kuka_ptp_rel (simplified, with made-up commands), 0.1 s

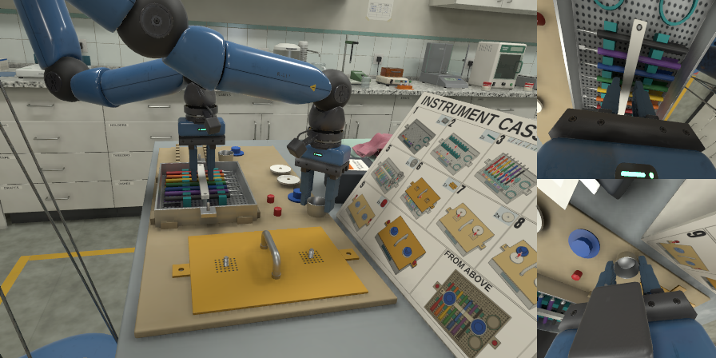R joints -10 46 33 0 -79 -35, 662 -111 40, 0 0 -100, 71 -71 0, 42. L joints -28 8 97 0 -105 118, 438 24 56, 0 0 -100, -100 0 0, 25. Torso joints 782. Base. Camera 395 -731 355, 23 90 -38, 97 -23 6

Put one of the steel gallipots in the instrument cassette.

R: PTP_REL {A1 -0.04, A2 -1.06, A3 2.94, A4 0.00, A5 -1.87, A6 0.03}
R: GRIP(32.5)
L: PTP_REL {A1 0.24, A2 -0.10, A3 0.81, A4 -0.04, A5 -0.52, A6 -0.26}
L: GRIP(53.8)
